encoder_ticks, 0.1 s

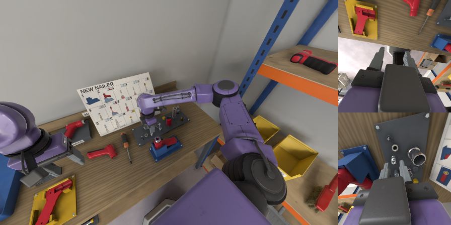R joints 100 45 71 101 -57 -92 -5, 507 -182 69, 0 0 -100, 100 -5 0, 29. L joints 142 43 60 119 -25 -98 90, 399 142 252, 2 1 -100, -6 -100 -1, 56. Torso joints 704. Base. Head -34 46. Camera 117 -46 621, 57 -39 -72, -57 -82 0
3191,2559,2852,3199,1394,1005,1988,29,3666,2543,2726,3403,1759,931,3070,56,704,0,0,2048,1656,2572

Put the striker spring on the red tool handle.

3187,2558,2851,3199,1388,1010,1988,29,3666,2541,2725,3403,1760,930,3072,56,704,0,0,2048,1657,2571
